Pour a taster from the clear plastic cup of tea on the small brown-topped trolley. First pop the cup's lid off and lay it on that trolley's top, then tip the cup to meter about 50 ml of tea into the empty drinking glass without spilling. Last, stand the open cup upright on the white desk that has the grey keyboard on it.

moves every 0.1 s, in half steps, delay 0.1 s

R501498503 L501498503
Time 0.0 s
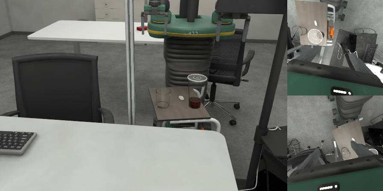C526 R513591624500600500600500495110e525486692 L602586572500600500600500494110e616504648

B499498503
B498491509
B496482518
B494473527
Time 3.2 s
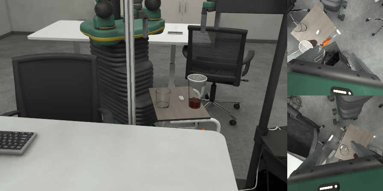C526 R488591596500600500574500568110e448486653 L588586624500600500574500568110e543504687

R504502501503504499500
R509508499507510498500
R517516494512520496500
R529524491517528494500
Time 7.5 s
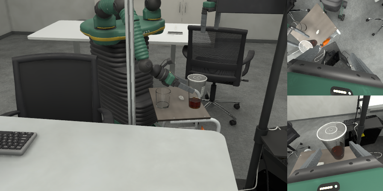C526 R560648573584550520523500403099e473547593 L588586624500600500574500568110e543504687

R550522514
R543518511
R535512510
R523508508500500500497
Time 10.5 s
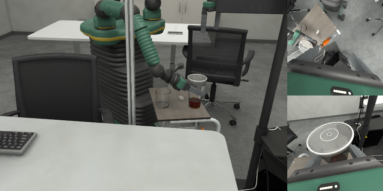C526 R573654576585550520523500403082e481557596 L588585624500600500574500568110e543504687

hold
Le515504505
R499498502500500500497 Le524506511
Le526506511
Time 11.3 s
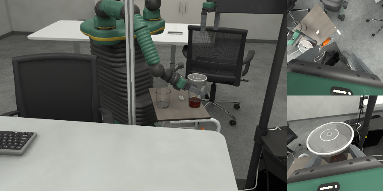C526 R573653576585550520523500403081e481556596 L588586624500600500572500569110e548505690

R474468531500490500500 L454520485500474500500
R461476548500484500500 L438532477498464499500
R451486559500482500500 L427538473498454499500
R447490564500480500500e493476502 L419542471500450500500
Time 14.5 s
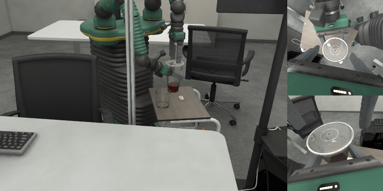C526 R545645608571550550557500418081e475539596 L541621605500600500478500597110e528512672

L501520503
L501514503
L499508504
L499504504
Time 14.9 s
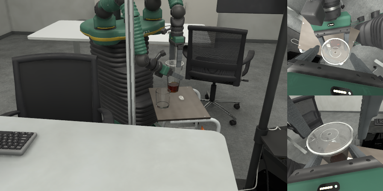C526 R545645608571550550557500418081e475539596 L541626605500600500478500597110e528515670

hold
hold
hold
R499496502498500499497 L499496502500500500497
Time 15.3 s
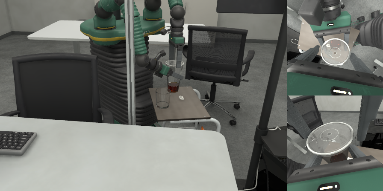C526 R545645608571550550557500418081e475539596 L541627605500600500478500597110e528515670

hold
L501498503500500500497
hold
R501496504500500500497 L501496504500500500497
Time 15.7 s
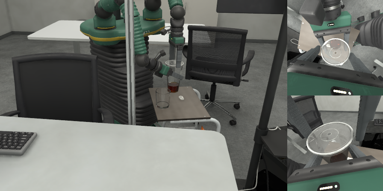C526 R545645608571550549557500418081e474538596 L541627605500600500478500597104e528515669

L499496504
L499496502500500500497
R499496502
L499498502498500499497
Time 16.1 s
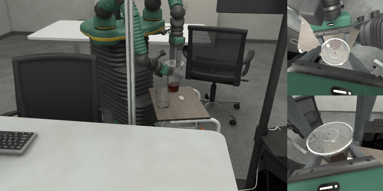C526 R545645608571550549557500418081e474538596 L541626605500600500478500597098e528515669

hold
L499496502498500499497
hold
L502498501500500500497
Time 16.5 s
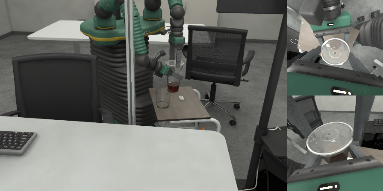C526 R545645608571550549557500418081e474538596 L541626605500600500477500597097e528515670

hold
hold
hold
L499496502
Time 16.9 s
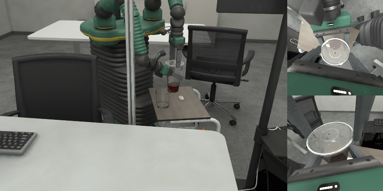C526 R545645608571550550557500418081e475539596 L541627605500600500477499597097e528515669

L499494502
L499492502
L501488503
L501482503
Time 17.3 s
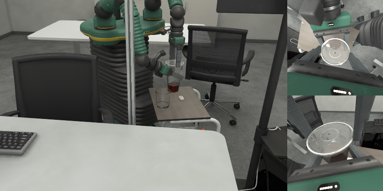C526 R545645608571550550557500418081e474538596 L541626605500600500477500597097e528515669

L499476502
L499474504
L499472504
L501472504
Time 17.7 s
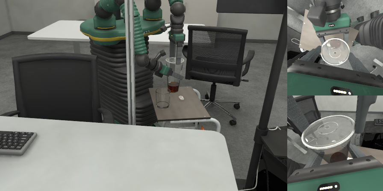C526 R545645609571550550557500418081e474538596 L541622605500600500477500597097e528513671

L501476503
L501486503
hold
hold
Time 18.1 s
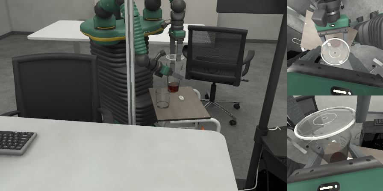C526 R545645609571550549557500418081e474538596 L541618605500600500477500597097e527511672

R493496502499500502497
R483496500 L499496504
R465496498
R448496498 L499498504498502499500
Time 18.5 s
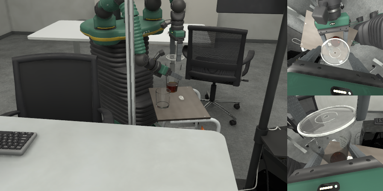C526 R543645608571551549557500418081e474538596 L541618605500600500477500597097e527511672

R429496496e474494490 L499504504498506499500
R417496495e468494488 L500512506500510500500
R413496494e462494486 L500528511500518500500
R415496495e462494488 L501544515500526500500
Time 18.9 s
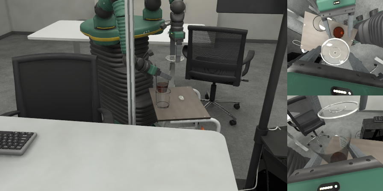C526 R527645607571550549557500418081e468536594 L541620605500600500483500599097e528512672

R425496496 L501560522500536500500
R441496498 L502572524500546500497
R462498499 L501582526499550502500
R478498503 L501584526497552501500
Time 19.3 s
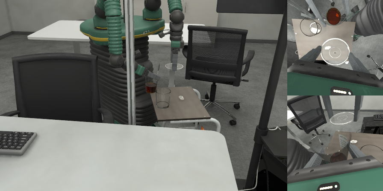C526 R512645605571550549557500418081e460534592 L541635609500600500512500599097e531515670

R490496503 L501584526498552499500
R497496503 L501584526498552499500
L499586527500552500500
L499584525500552500500
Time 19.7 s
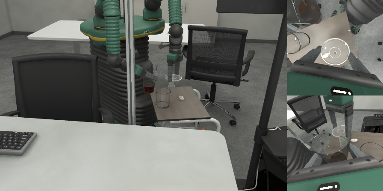C526 R510645605571550549557500418081e458534592 L541654614500600500550500587097e536524665

L501574522498544499500e523552483
L502562518498534499500
L500546511498518499500
L498532506
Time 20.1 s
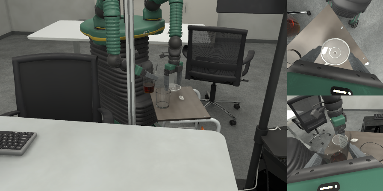C526 R510645605571550549557500418081e459534592 L541670618500600500573500568097e540535661

R499496502 L499524502500500500500
L501518503
L501510503
L499506502
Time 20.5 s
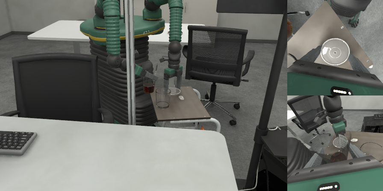C526 R510645605571550549557500418081e459534592 L541676618500600500574500568097e540540660

L499500502
hold
hold
hold
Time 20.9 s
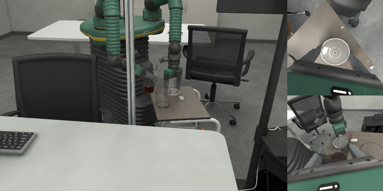C526 R510645605571550549557500418081e459534592 L541676618500600500574500568097e540541659

L501498503500500500513
hold
hold
hold
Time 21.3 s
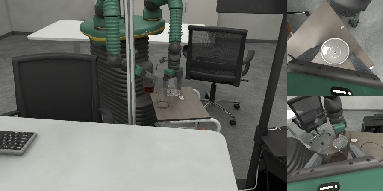C526 R510645605571550549557500418081e459534592 L541676618500600500574500568110e540541659

L499488502
L499474502
R501496503502502501500 L501452504
R503496503504502501500 L500426506
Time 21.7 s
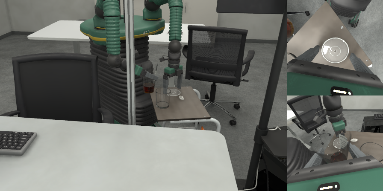C526 R511645605571550549557500418081e459534592 L541673618500600500574500568110e540539660

R504496506509504503500 L501408515
R506494506514506507500 L501402528
R510494508519510511500 L503402539500500500500
R514494509525514513500 L504402546
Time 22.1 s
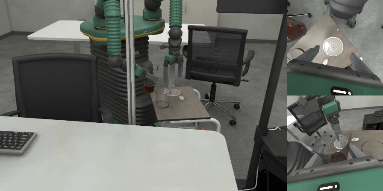C526 R512644606571549551554510416081e459535592 L542654622500600499574501568110e540524667

R516494510529514515500 L505402551
R516492510531514515500 L507402551
R516492510532516516500 L507402551
R516494508531516515500 L505402551
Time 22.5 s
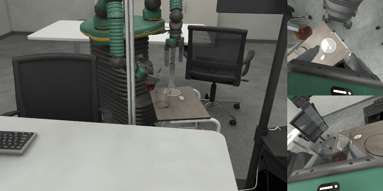C526 R515644608571545554542534416081e462537592 L543633632500600499574501568110e538507681

R516494508527514514500 L502402552
R512494507522512510500 L505402551
R508496507516508508500 L505402551
R504496506511504506500 L506406549
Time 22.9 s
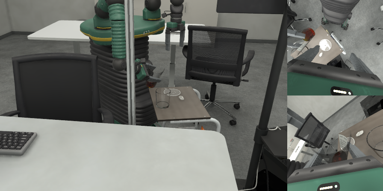C526 R518643609572541556530554421081e464539592 L544613643500600499574501568110e533494699

R503496503505502504500 L503416544
R501496503502502501500 L504430536
L503448527
L502468518
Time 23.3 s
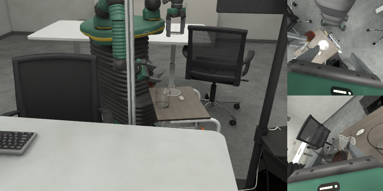C526 R519643609572541556528557423081e465540592 L545597651500600499574501568110e523487713

L501482509
hold
hold
L501498504
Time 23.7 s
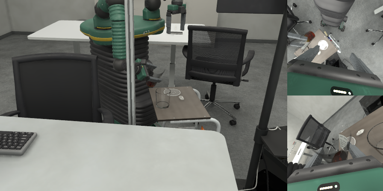C526 R519643609572541556528557423081e465540592 L545594652500600500574500568110e521486716

hold
R499496502504500501500
R500498500509498505500 L499498502
R501500496514498507500
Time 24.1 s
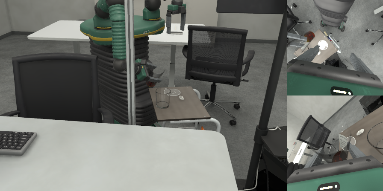C526 R519643609572540557527559424081e465540592 L545594652500600500574500568110e521486716

R503500492523500508500
R503500491526500510500
R504498489526500510500
R503498491524502509500
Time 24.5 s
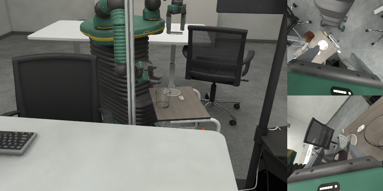C526 R519644607569535564524572435081e466546591 L545594652500600500574500568110e521486716

R503498491524502509500
R503498491523500508500
R505498491523500508500
R505496493523502508500
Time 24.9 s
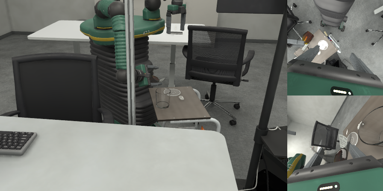C526 R520644604567527569518584449081e467553589 L545594652500600500574500568110e521486716

R505492493521502508500
R503490492519500507500
R502492494519500507500
R503492497517502506500
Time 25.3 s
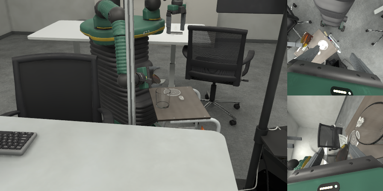C526 R521643602565520573513592463081e467560589 L545594652500600500574500568110e521486716

R503490499515502505500
R503488499514500503500
R500490500511500504500
R500490500509500503500
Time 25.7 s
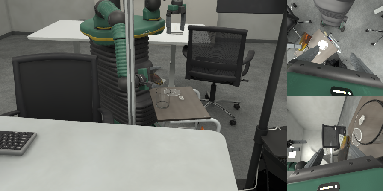C526 R521642601565514575510596474081e467564589 L545594652500600500574500568110e521486716

R503490499509500503500
R502492501508500503500
R501492503506500502500
R499492502504500501500
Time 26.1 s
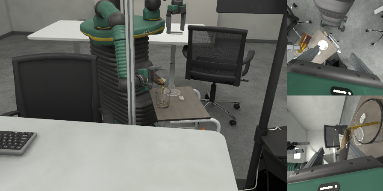C526 R521641601565511575507598480081e467566589 L545594652500600500574500568110e521486716

R499494502504500501500
hold
R501496503
hold
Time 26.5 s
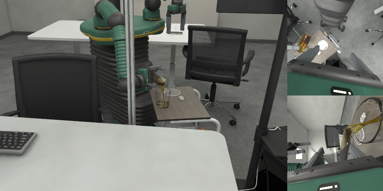C526 R521641601565510576506598482081e467567589 L545594652500600500574500568110e521486716

hold
hold
hold
hold
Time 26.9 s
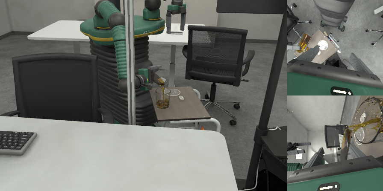C526 R521641601565510576506598482081e467567589 L545594652500600500574500568110e521486716

hold
hold
hold
hold
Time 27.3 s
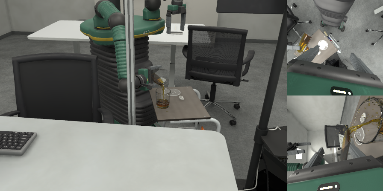C526 R521641601565510576506598482081e467567589 L545594652500600500574500568110e521486716

hold
hold
hold
R499496502500500500497
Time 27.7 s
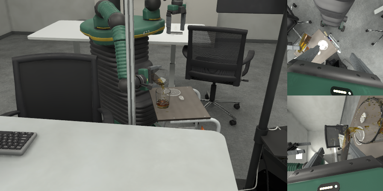C526 R521641601565510576506598482081e467567589 L545594652500600500574500568110e521486716

hold
R499498502498500499500
R501500504494500498500e509498503
R500504506489500496500
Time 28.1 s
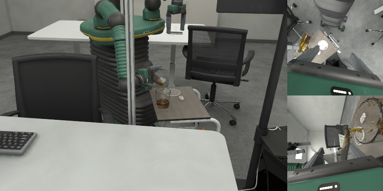C526 R521641601565510576507598481081e467567589 L545594652500600500574500568110e521486716

R497508508483500494500
R497510509476500491500
R495508513472500490500
R495506515470500489500
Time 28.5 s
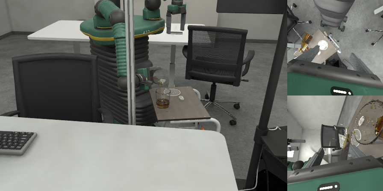C526 R521643602566517573512594467081e468563589 L545594652500600500574500568110e521486716

R495502515470498489500
R492498516467498490500
R484494515465500490500
R475490510466500488500
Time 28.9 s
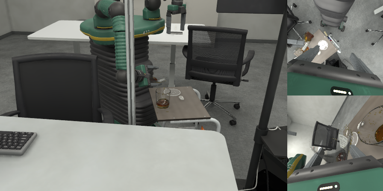C526 R519644605567529568519582446081e468554589 L545594652500600500574500568110e521486716

R464488506468498488497
R455486501470498489500
R450486497472500490500
R453486494477500492500
